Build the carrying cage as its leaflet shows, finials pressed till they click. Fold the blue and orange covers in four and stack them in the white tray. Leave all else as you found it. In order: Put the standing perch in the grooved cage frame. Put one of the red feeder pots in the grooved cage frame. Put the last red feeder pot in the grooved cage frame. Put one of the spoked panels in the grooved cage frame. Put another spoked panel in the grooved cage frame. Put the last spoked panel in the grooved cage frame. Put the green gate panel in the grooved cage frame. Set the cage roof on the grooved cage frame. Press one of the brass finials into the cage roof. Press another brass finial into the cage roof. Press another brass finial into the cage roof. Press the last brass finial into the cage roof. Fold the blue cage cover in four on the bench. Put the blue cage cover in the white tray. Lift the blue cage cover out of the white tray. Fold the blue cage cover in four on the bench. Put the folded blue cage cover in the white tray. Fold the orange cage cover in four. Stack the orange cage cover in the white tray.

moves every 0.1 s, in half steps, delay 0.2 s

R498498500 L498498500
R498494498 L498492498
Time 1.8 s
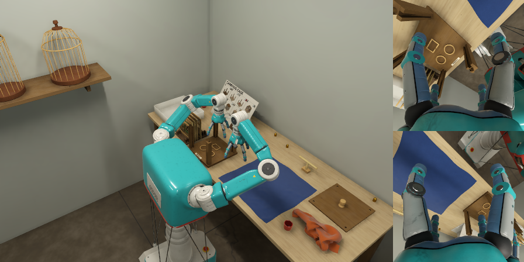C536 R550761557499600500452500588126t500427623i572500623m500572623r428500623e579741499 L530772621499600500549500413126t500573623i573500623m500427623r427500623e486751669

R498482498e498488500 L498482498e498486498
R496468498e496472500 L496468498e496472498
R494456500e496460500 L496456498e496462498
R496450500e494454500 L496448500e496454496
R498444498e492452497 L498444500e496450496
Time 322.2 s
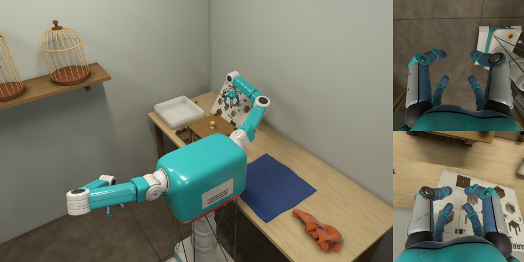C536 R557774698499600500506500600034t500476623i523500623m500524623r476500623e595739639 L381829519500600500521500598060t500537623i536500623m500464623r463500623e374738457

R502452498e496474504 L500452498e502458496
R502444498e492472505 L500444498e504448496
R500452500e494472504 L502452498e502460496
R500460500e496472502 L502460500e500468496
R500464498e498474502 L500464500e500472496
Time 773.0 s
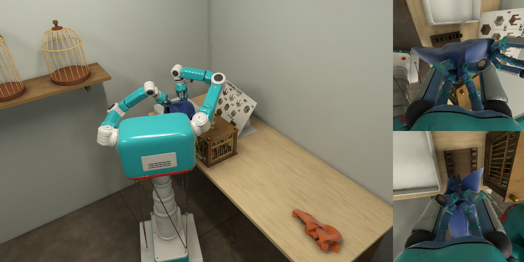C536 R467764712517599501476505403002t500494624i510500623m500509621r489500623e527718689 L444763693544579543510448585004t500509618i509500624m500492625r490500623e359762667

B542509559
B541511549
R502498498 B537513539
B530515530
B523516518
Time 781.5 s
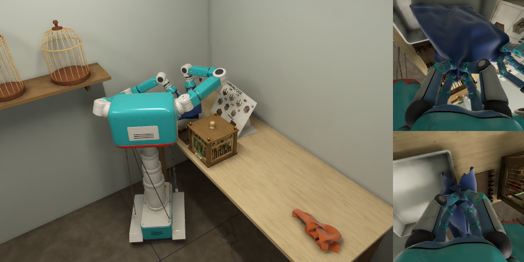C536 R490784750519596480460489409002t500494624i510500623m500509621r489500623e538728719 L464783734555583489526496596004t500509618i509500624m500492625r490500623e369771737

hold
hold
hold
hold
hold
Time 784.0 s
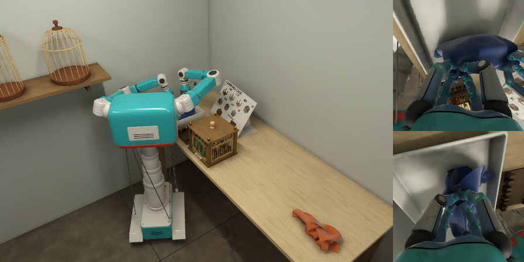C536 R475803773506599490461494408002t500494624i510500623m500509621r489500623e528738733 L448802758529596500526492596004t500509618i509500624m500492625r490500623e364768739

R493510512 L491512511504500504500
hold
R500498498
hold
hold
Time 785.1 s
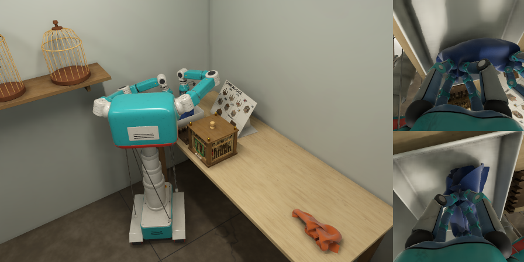C536 R473803776505600493461495408002t500494624i510500623m500509621r489500623e526738734 L447802760526596502526491596004t500509618i509500624m500492625r490500623e364766740

R500472498 L500476496
R500474498 L500476496500500498500
R500474496498500500500 L502474494
R500472496 L502474494500500498500
R500474498 L502476494
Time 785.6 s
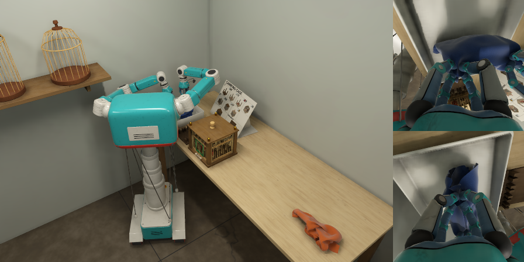C536 R473796775505599491461494408002t500494624i510500623m500509621r489500623e526736734 L447796760528596502526490596004t500509618i509500624m500492625r490500623e364764740

R500484498 L500484496500498498500
R500492498
L500498498
hold
hold
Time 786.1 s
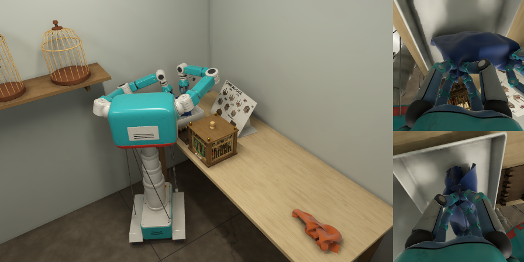C536 R473793775505599491461494408002t500494624i510500623m500509621r489500623e526734733 L447793759529596503525490596004t500509618i509500624m500492625r490500623e364762741

hold
hold
hold
hold
hold
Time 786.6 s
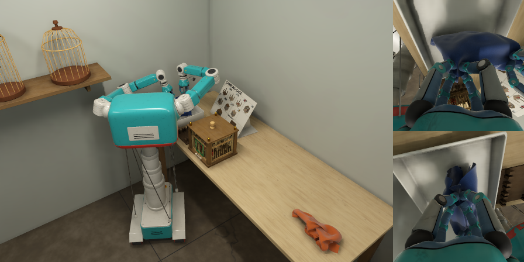C536 R473793775505599491461494408002t500494624i510500623m500509621r489500623e526734733 L447793759529596503525490596004t500509618i509500624m500492625r490500623e364762741

hold
hold
hold
hold
hold
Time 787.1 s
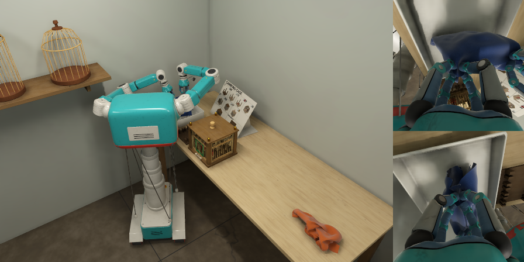C536 R473793775505599491461494408002t500494624i510500623m500509621r489500623e526734733 L447793759529596502525490596004t500509618i509500624m500492625r490500623e364762741

R500494496 L502494496
R503492492 L502492494500502498500
R507488488500498498500 L507486488498502496500
R509484485 L509482483
R511480479498500496500 L513478477496500494500e508506497
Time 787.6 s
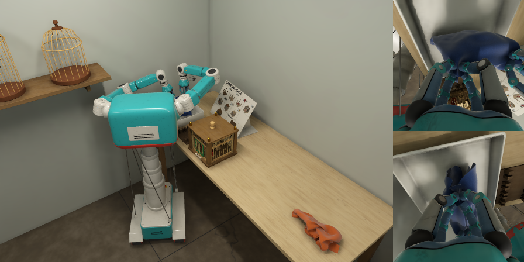C536 R474792774506599491461494408002t500494624i510500623m500509621r489500623e527734733 L448792758530595502526490596004t500509618i509500624m500492625r490500623e364762741

R516478473496500496500 L518478471497502492500
R520482467496500494500 L520482463495502490500
R524488461494500494500 L525484457493502488500
R527490458492500494500 L529488454493502486500
R525492457492500494500 L531490452493502486500
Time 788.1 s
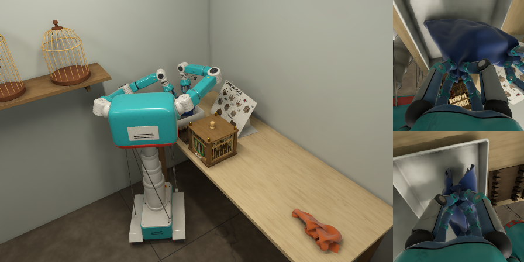C536 R479788767510599488461493408002t500494624i510500623m500509621r489500623e531731729 L453788750538592497526492596004t500509618i509500624m500492625r490500623e366764740

R522496463492500494500 L527494456493500488500
R518498469494500494500 L520498463495500490500
R516502475496500496500 L516502473497500492500
R511504481496500498500 L513506479496502494500
R507504486 L509506485
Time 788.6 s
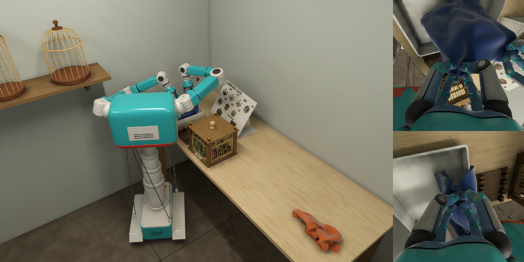C536 R484788758516597483461490408002t500494624i510500623m500509621r489500623e535730724 L460787740548588492526494596004t500509618i509500624m500492625r490500623e367768738

R504502492 L505504490498500498500
R502500496e502496496
Re498490498 L500498496
hold
L500498498
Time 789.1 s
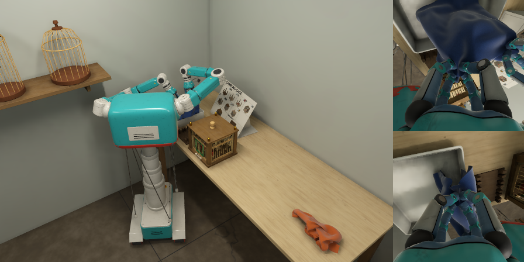C536 R486789756516597482461489409002t500494624i510500623m500509621r489500623e535730723 L461788738549586491526496596004t500509618i509500624m500492625r491500623e368770738

hold
hold
hold
R496506504 L498504502
R491514509 L496510506
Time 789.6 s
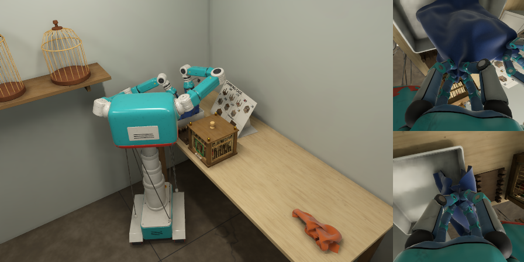C536 R486789757516597482461489409002t500494624i510500623m500509621r489500623e535729723 L462788738549586491526496596004t500509618i509500624m500492625r491500623e368770738

R489516513500502500500 L493512510
R489510513502502500500 L491508509502500500500
R491506513504502502500 L491506511502500504500
R491504513504500504500 L489504515504500506500
R491504513504500504500 L489504517503500508500
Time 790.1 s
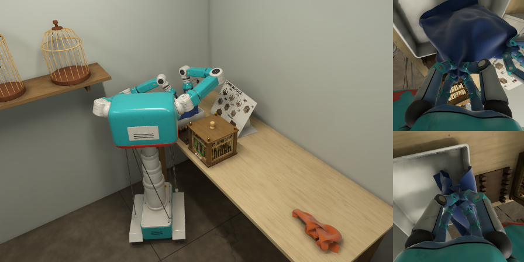C536 R483792760515597483460490409002t500494624i510500623m500509621r489500623e533731726 L460791740548587491526495596004t500509618i509500624m500492625r491500623e366771738

R491502513504500504500 L487504519503500508500
R491504509 L487504517503500508500
R494506508504500502500 L487506517504500506500
R494508508 L489510515502498506500
R496510506502500502500 L489512515502498506500
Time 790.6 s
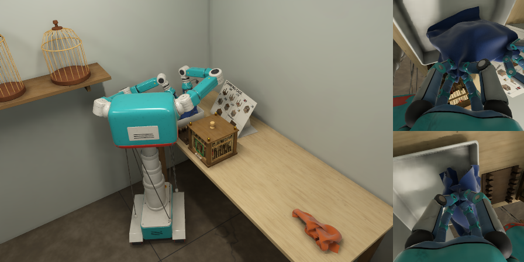C536 R481794764512598485460491409002t500494624i510500623m500509621r489500623e532733728 L456794746542590494527494596004t500509618i509500624m500492625r490500623e365769739

R496514504 L491512513504500506500
R498514502502500502500 L491512511504500506500
R498508500 L496508506
hold
hold
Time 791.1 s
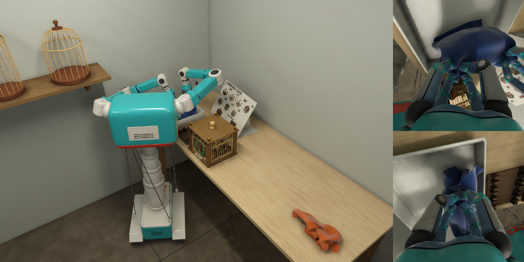C536 R480798765511599487461492408002t500494624i510500623m500509621r489500623e532734729 L454797749538593496526493596004t500509618i509500624m500492625r491500623e365769739

hold
hold
hold
hold
hold
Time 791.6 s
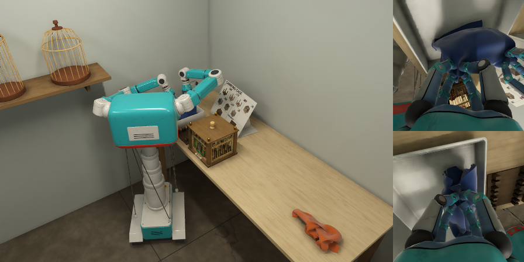C536 R480798765511599487461492408002t500494624i510500623m500509621r489500623e532734729 L454797749538593496526493596004t500509618i509500624m500492625r491500623e365769739

hold
hold
hold
hold
hold
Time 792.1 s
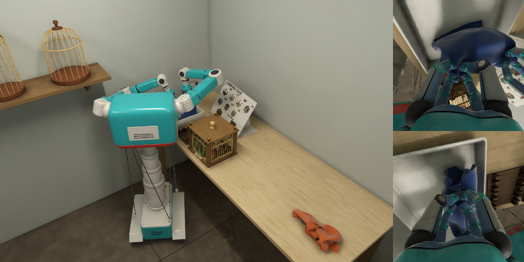C536 R480798765511599487461492408002t500494624i510500623m500509621r489500623e532734729 L454797749538593496526493596004t500509618i509500624m500492625r491500623e365769739

hold
hold
hold
hold
hold
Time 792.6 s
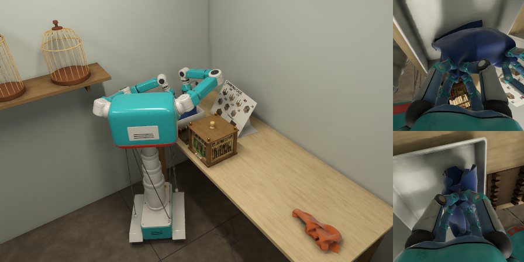C536 R480798765511599487461492408002t500494624i510500623m500509621r489500623e532734729 L454797749538593496526493596004t500509618i509500624m500492625r491500623e365769739

R500496498 L500494498
R500492498 L500490498
R500484498500500498500 L500486498
R500480498 L500482498500500498500
R500474498 L500474496
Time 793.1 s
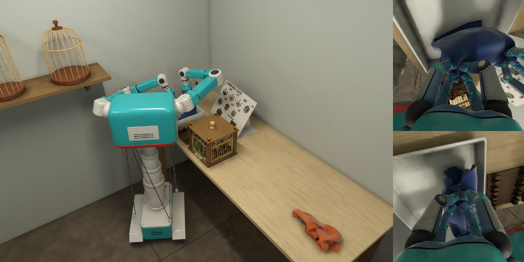C536 R480796765512598487461492408002t500494624i510500623m500509621r489500623e532734728 L454796749538592496526493596004t500509618i509500624m500492625r491500623e365768739

R502470496 L500470494500500498500
R504466492500500498500 L503466492502500496500
R505466490498500498500 L505464490
R505466488498500498500 L505466490500500496500e506496498
R507468486498500496500 L507468486498500494500e506498498
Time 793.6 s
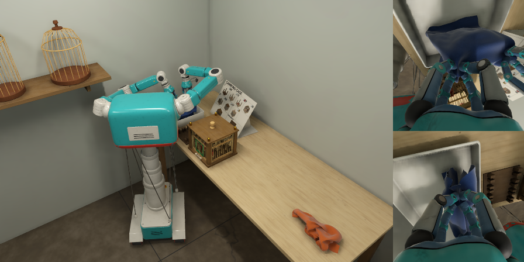C536 R481790764513598486461492408002t500494624i510500623m500509621r489500623e532731727 L455789748540592497526492596004t500509618i509500624m500492625r491500623e365765740

R511470481498500496500 L511472481497500492500
R516474475496500496500 L516474475495500490500
R520478467496500496500 L520478467495500488500
R520484465496500496500 L520482465495502488500
R518490465496500496500 L520490467493502490500
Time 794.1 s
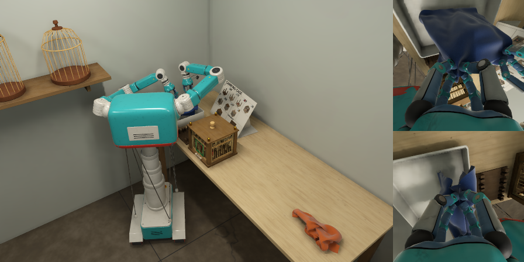C536 R484783759516597484460491409002t500494624i510500623m500509621r489500623e534728724 L458782743547588494525493597004t500509618i509500624m500492625r491500623e367765739

R518496469496500496500 L518498469493502492500
R516500473496500496500 L516502473494502494500
R513504477496500498500 L513504477496500494500
R511504481 L511504481496500496500
R509504485498500500500 L509504485
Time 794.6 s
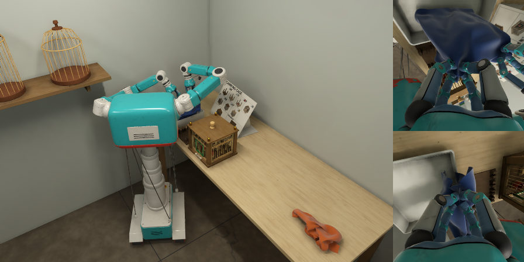C536 R489782751519596481460490409002t500494624i510500623m500509621r489500623e538727719 L463782735554584489526496596004t500509618i509500624m500492625r491500623e368768738

R507502490 L507502490498500498500
R502500494 L503500492
R500498496 L500498496
hold
hold
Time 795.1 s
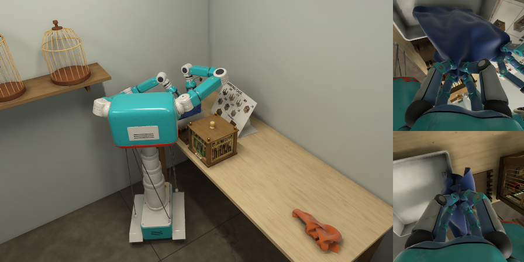C536 R490783749519596480460489409002t500494624i510500623m500509621r489500623e539728717 L464783733555582487526497597004t500509618i509500624m500492625r491500623e369770737

hold
hold
R498508502 L498510502
R496520506 L496520506502502502500
R493524510 L493524510502502504500
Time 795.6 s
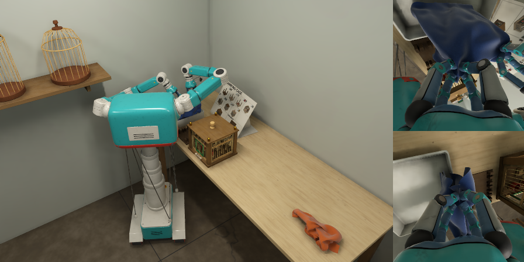C536 R490785749519596480460489409002t500494624i510500623m500509621r489500623e539728718 L464784733555583487526497596004t500509618i509500624m500492625r491500623e369770737

R493520512 L491520511502500504500
R491516513502500500500 L489516513502500504500
R489514515504500502500 L489514517504500506500
R487512519504500502500 L487512519506498506500
R487510521504500502500 L487510519506498506500
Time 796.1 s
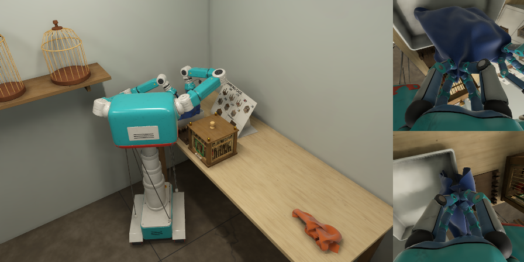C536 R488790753519596481460490409002t500494624i510500623m500509621r489500623e537731721 L462789737552585489527497596004t500509618i509500624m500492625r491500623e367772737

R485508521504500502500 L485506519503500508500
R485506521504500504500 L485506521503500508500
R487504519 L487506521503500508500
R487504521502500504500 L487506521503500508500
R485506521502500504500 L487504521503500508500
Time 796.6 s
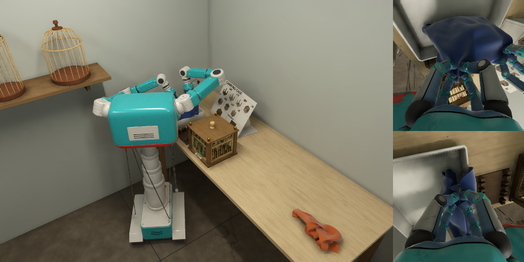C536 R484793759516597484461491409002t500494624i510500623m500509621r489500623e534732725 L458792743546589492526495596004t500509618i509500624m500492625r491500623e366770738

R485508519504500504500 L485506521503498508500
R487508519504500504500 L485508519503498510500
R489508519504500504500 L487508517503500510500
R493504512 L493504510
R498498502502500502500
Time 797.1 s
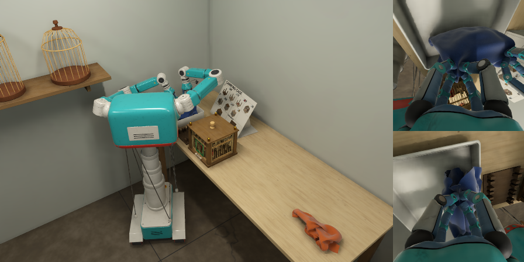C536 R480796765512598486461492408002t500494624i510500623m500509621r489500623e531734729 L454795749538592495526494596004t500509618i509500624m500492625r491500623e365767739

hold
L500496498
R500498498
hold
hold
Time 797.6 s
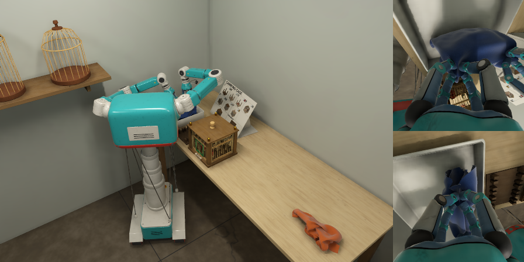C536 R480796765512598486461492408002t500494624i510500623m500509621r489500623e532735729 L454795750537593495527494596004t500509618i509500624m500492625r491500623e365767739

hold
hold
hold
hold
hold
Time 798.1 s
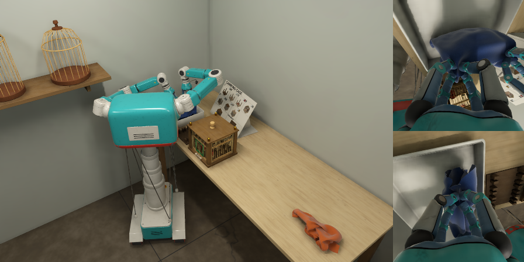C536 R480796765512598486461492408002t500494624i510500623m500509621r489500623e532735729 L454795750537593495527494596004t500509618i509500624m500492625r491500623e365767739

hold
hold
hold
hold
hold
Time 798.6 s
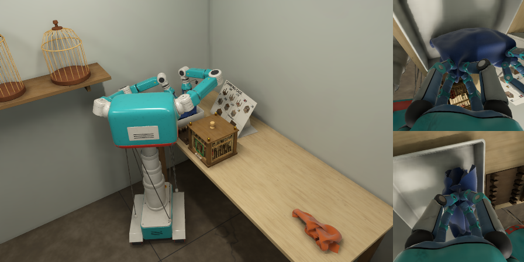C536 R480796765512598486461492408002t500494624i510500623m500509621r489500623e532735729 L454795749537593495527494596004t500509618i509500624m500492625r491500623e365767739

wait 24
R491504509500500502500e492498507 L493506510502500504500
R485514521502500504500 L485514521503498508500
R482518527504502506500 L480518529505498508500
R482518527504502506500 L480518527505498508500
R484518525506500504500 L482518525505498508500e498506500
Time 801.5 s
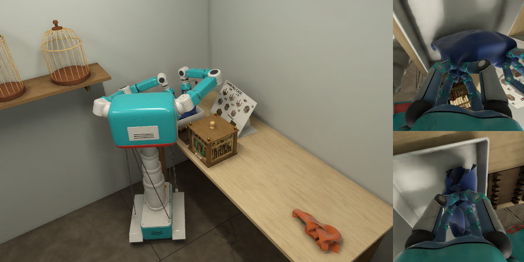C536 R478798768510599487461492408002t500494624i510500623m500509621r489500623e529736731 L452798753534594497526493596004t500509618i509500624m500492625r491500623e364767739

R482522525506500502500 L482520525505500508500
R485522523506500502500 L484522525505500508500
R485522523506500504500 L484524525503498508500
R485524523506500504500 L485524523503500508500
R485524523 L485524521504500506500
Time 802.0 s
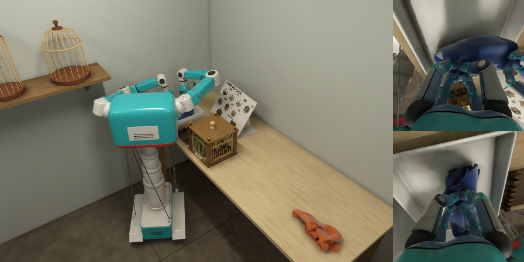C536 R473805776506599491461494408002t500494624i510500623m500509621r489500623e526740735 L447804760527596502526491596004t500509618i509500624m500492625r491500623e364768739

R485524523504500502500 L483524521504500506500
R485524523504500502500 L483526521504498506500m500536471
R487526521504500502500 L487526521504500506500
R487526519504500502500 L487526519502500506500
R487528519504500502500 L487526519502500506500
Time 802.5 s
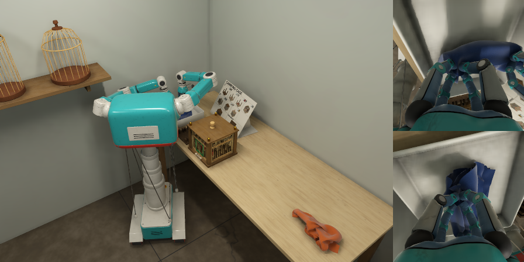C536 R469812782503600494461496408002t500494624i510500623m500509621r489500623e521744739 L442811767521598505526490596004t500509618i509500624m500492625r491500623e363769739

R487528519504500502500 L487528519502500504500
R487528519504500502500 L487530519502500504500
R487528517504500502500 L487530517502498506500
R489530517 L489530515
R489532515504500500500 L489530515502500504500
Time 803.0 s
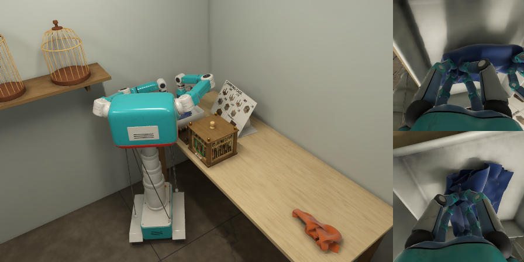C536 R465821788501600497461498408002t500494624i510500623m500509621r489500623e517750742 L439820772516599506526490596004t500509618i509500624m500492625r491500623e364771739

R489532515 L487532515504500506500
R491528515504500502500 L489528513
R496516508 L496516508502500502500
R498504502 L498504502
hold
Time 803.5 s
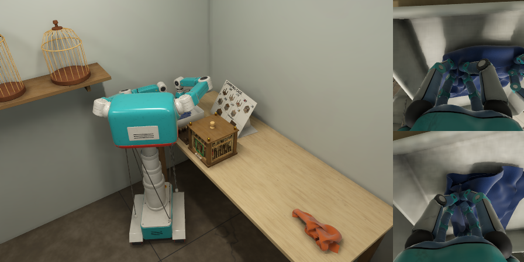C536 R462829792500600500461500408002t500494624i510500623m500509621r489500623e513755744 L436828777512599508526489596004t500509618i509500624m500492625r491500623e365773738

hold
hold
R502498498i471500477m500476482r529500477 L498500498t500490494i468500474m500535471
R502500500t500512490i481500486m500486490r518500486 L496502498t500498498i479500484m500523482r519500486
R504502500t500490498i505500497m500507499r496500497 L496502498t500513503i504500496m500496495r495500497
R504504502t500476500i522500500m500523502r479500500 L496502498t500524505i523500499m500476498r477500500
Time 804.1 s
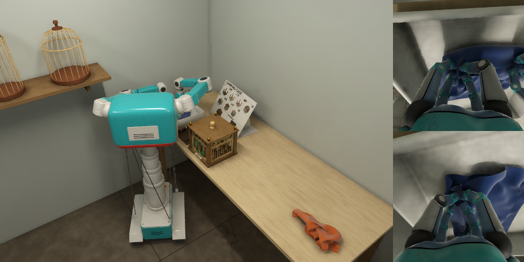C536 R462830792500600500461500408002t500494624i510500623m500509621r489500623e513755744 L436829777512599508526489596004t500509618i509500624m500492625r491500623e365774738

R504502502t500477500i525500501m500526503r476500501 L496502496t500524505i526500500m500473499r474500501
R500502500t500479501i522500502m500522503r479500502 L498502496i524500502m500475501r477500502
R500502500t500490500i510500501m500510501r490500501 L498504496t500505501i511500501m500488501r490500501
R502502500500500498500t500496500 L498504498500500502500i503500500m500496500
R502500500 L498500498
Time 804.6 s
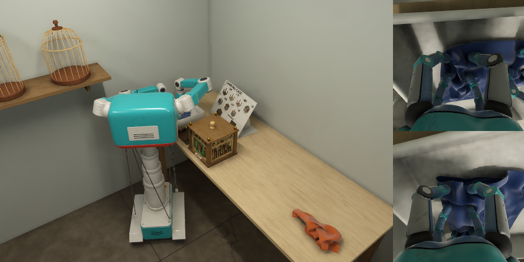C536 R463831793500600500461500408052t500467623i534500623m500533623r467500623e513756744 L435830777512599508526489596054t500535623i533500623m500467623r467500623e364775738

R500498498500500500500i499500500m500499500 Lm500501500
hold
hold
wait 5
R500476498 L500478498500500498500
R500454498 L500458496502500496500
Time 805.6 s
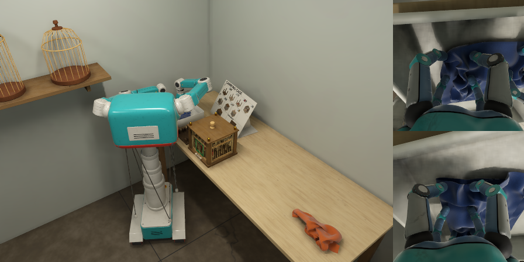C536 R463832793500600500461500408055t500466623i534500623m500534623r466500623e512756744 L434831776511599508526490596055t500534624i534500623m500466623r465500623e364775738

R500444498 L498450494502500496500
R500448496 L498452494502500496500
R500448496 L502452494502502494500
R502448494498500500500 L502450494502502494500
R504448492 L503450490500500494500e490490505
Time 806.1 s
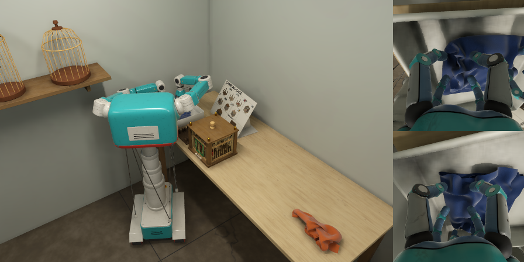C536 R463821793500600500461500408055t500466623i534500623m500534623r465500623e514750743 L435821776514599509526487596055t500534624i534500623m500466623r465500623e360770740

R507450488498500500500 L505452488500500494500
R509452487496500498500 L505452486500500494500
R511452485 L507450484500500494500
R511452481e513468489 L507452482501500492500
R515450477498500498500 L507452480501500492500
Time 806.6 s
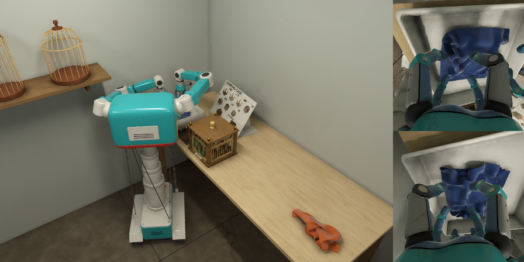C536 R465808791501600498461498408055t500466623i534500623m500534623r465500623e516743742 L436808773520597510526485595055t500534624i534500623m500466623r465500623e358767741

R516452475496500498500 L509452479500500494500
R515458477 L511454479500500494500
R511472485498500500500 L507470484
hold
L500498498
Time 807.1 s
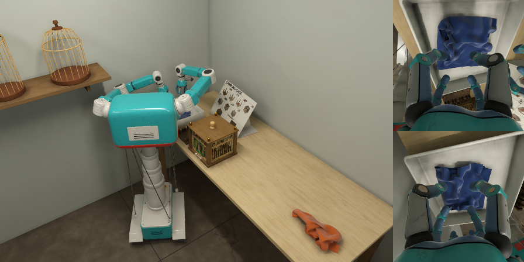C536 R469797786503600496461497408055t500466623i534500623m500534623r465500623e521737738 L438797768526596511525483595055t500534624i534500623m500466623r465500623e356763742

hold
hold
hold
hold
B494500501
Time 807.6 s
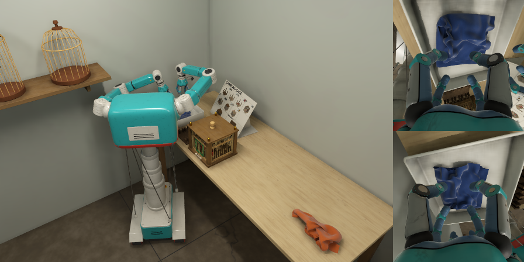C536 R469796785503600495461497408055t500466623i534500623m500534623r465500623e521737738 L438796768526596510525483595055t500534624i534500623m500466623r465500623e357763742

B484500501
B473500502
B462500503
B452500505
B445500505
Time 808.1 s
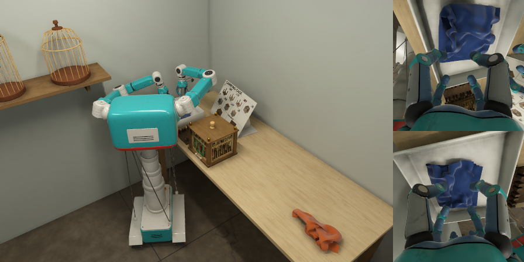C536 R469797775503600495461497408055t500466623i534500623m500534623r465500623e521737727 L439797757526596510525483595055t500534624i534500623m500466623r465500623e357763731

B439500506
B434500506
B433500506
B433500506
B437500507
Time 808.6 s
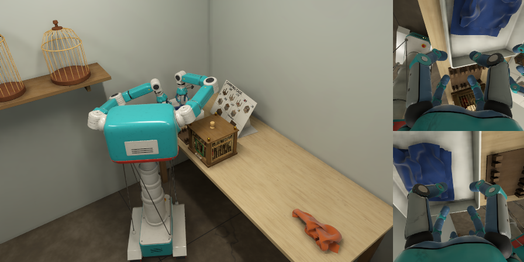C536 R470796742503600495463497407055t500466623i534500623m500534623r465500623e522737696 L439796725526596511523483596055t500534624i534500623m500466623r465500623e358763698

B442500506
B448500506
B457500506
B468500505
B479500505
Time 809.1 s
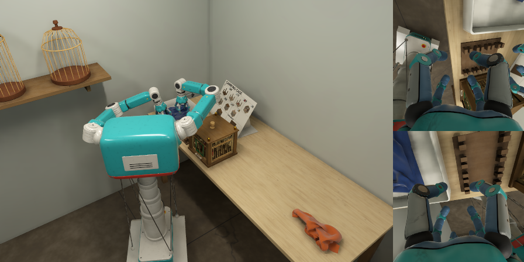C536 R471796714503600496464497407055t500466623i534500623m500534623r465500623e523737668 L440796695526596511522483596055t500534624i534500623m500466623r465500623e359763668

hold
hold
hold
hold
hold
